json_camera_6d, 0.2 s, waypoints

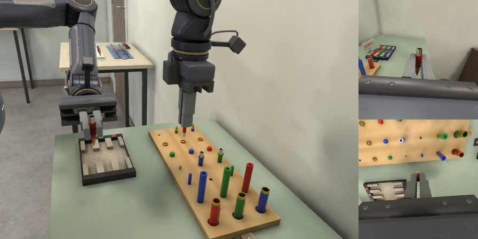R 12 -1 527, -6 90 43, 35 42 -83, 5. L -157 19 492, 35 42 -83, -93 10 -34, 10. Base. Camera 374, 6 -90 -43
{"right": {"position": [0.012, -0.001, 0.527], "rotation": [0.934, -0.102, 0.343, 0.353, 0.422, -0.835], "gripper": 0.005}, "left": {"position": [-0.157, 0.019, 0.492], "rotation": [0.062, -0.900, -0.431, -0.933, 0.101, -0.344], "gripper": 0.010}, "base": [0.000, 0.000, 0.000]}

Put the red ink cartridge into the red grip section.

{"right": {"position": [-0.029, -0.022, 0.508], "rotation": [0.934, -0.096, 0.346, 0.352, 0.422, -0.835], "gripper": 0.000}, "left": {"position": [-0.157, 0.019, 0.492], "rotation": [0.062, -0.900, -0.431, -0.933, 0.101, -0.345], "gripper": 0.000}, "base": [0.000, 0.000, 0.000]}
